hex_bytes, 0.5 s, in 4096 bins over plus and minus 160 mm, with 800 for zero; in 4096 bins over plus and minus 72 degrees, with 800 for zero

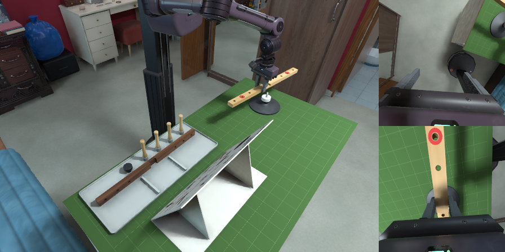R 333 619 963, -1 100 1, -62 -1 78, 29. L 396 401 1462, 0 100 0, -49 0 -87, 110. Base. Camera 761, 0 67 75, 100 0 0

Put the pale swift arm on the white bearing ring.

6587CE9A580D80E739FFF7FC8037FE800800800000800800800
